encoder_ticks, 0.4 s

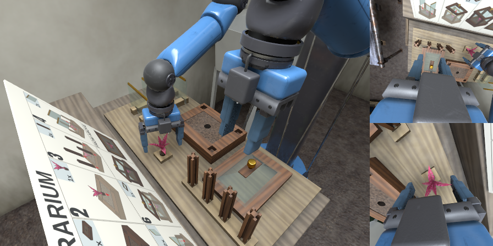R joints -10 27 50 -1 -72 -58, 583 -127 73, 7 0 -100, 93 -37 7, 94. L joints -11 25 93 -1 -110 8, 591 125 301, 15 0 -99, -4 -100 0, 42. Torso joints 831. Base. Camera 809 249 540, -48 -57 -67, -76 65 -2
1932,2350,2615,2040,1225,1392,94,1927,2338,3105,2032,797,2135,42,831,0,0,2048

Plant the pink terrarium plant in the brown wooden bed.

1933,2374,2531,2040,1287,1392,94,1927,2338,3105,2032,797,2135,42,831,0,0,2048
